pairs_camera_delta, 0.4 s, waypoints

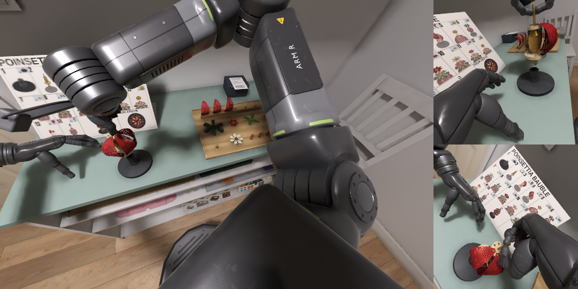R -292 -43 398, -12 54 83, -70 -64 31, 0, tips 18 36 106, 19 52 108, 7 45 65, -10 41 58, -21 41 53. L -444 50 484, 48 53 70, -48 82 -30, 96, tips 15 12 123, 21 -106 124, 4 -106 125, -13 -107 122, -28 -104 102. Base. Head -43 49. Camera 1308, 7 -60 -80

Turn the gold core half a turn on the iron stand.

R: position x=-2 y=-1 z=-2 rotation rx=+1.1 ry=-10.9 rz=-14.2 grip=+1 thumb thumb_x=+0 thumb_y=+3 thumb_z=-1 index index_x=+0 index_y=-3 index_z=-2 middle middle_x=+0 middle_y=+0 middle_z=+0 ring ring_x=+0 ring_y=+0 ring_z=+0 little little_x=+0 little_y=+0 little_z=+0 | L: position x=+0 y=+0 z=+0 rotation rx=-0.4 ry=-0.6 rz=-0.1 | base forward=+0 left=+0 turn_left=+0.0
